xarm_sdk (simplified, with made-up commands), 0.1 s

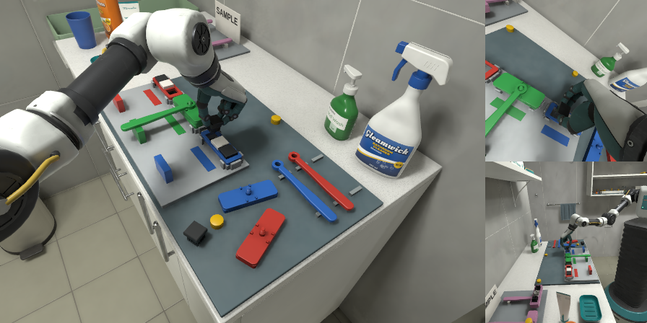R 685 -269 91, -5 18 -98, 84 -52 -14, 23, tips 15 28 124, 23 66 125, 5 66 125, -10 42 56, -22 41 51. Base. Camera 223 -492 485, 66 22 -71, 36 -93 4
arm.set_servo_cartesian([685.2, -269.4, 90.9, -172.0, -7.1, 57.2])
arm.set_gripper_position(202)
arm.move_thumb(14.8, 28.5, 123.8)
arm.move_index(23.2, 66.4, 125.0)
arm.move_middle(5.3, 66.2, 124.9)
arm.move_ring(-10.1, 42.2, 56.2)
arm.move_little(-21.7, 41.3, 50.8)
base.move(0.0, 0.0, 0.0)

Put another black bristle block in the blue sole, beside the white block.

arm.set_servo_cartesian([686.6, -269.2, 88.8, -172.3, -7.3, 56.9])
arm.set_gripper_position(69)
arm.move_thumb(17.6, 59.5, 110.8)
arm.move_index(21.2, 49.0, 119.4)
arm.move_middle(5.1, 49.6, 118.0)
arm.move_ring(-10.2, 42.4, 56.0)
arm.move_little(-21.3, 41.3, 50.7)
base.move(0.0, -0.1, 0.0)
